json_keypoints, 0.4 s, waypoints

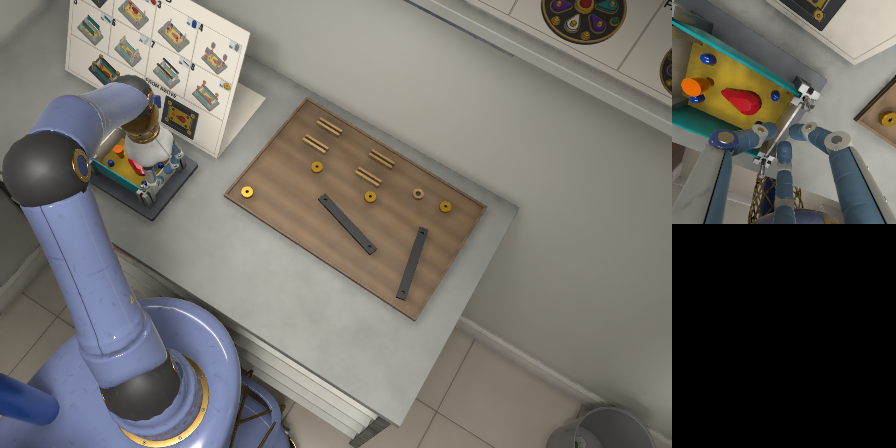R 412 289 924, -1 -2 -100, 1 -100 2, 16, tips 0 -18 147, 13 8 146, -12 8 146. Base. Camera 39 -266 2079, 38 15 -91, 53 -85 7
{"arm": {"points": [413.1, 291.5, 1044.4, 412.1, 306.8, 924.0, 412.4, 270.9, 924.8], "thumb": [0.0, -18.2, 146.5], "index": [12.5, 8.0, 146.0], "middle": [-12.5, 8.0, 146.3]}, "base": [0.0, 0.0, 0.000]}

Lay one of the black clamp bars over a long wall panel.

{"arm": {"points": [412.5, 289.0, 1073.2, 412.9, 307.8, 953.2, 413.2, 269.9, 953.3], "thumb": [0.0, -17.1, 146.5], "index": [14.0, 8.7, 146.2], "middle": [-13.9, 8.7, 146.4]}, "base": [0.0, -0.1, 0.000]}
